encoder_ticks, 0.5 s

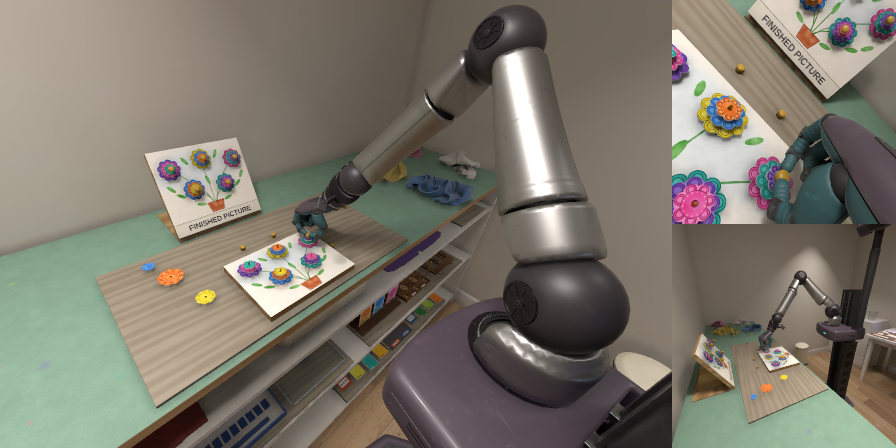R joints 22 48 26 103 -125 -3 88, 590 53 47, 0 0 -100, 88 47 0, 2, tips 18 34 106, 18 57 108, 7 45 63, -10 43 56, -22 42 51. Torso joints 743. Base. Camera -3 366 542, 69 -47 -56, -51 -86 9
2300,2594,2347,3215,623,2016,3054,2,18,34,106,18,57,108,7,45,63,-10,43,56,-22,42,51,743,0,0,2048

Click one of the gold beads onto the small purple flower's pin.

2304,2607,2353,3212,627,2024,3043,0,20,57,92,23,35,92,7,44,63,-10,43,56,-22,42,51,742,0,0,2048
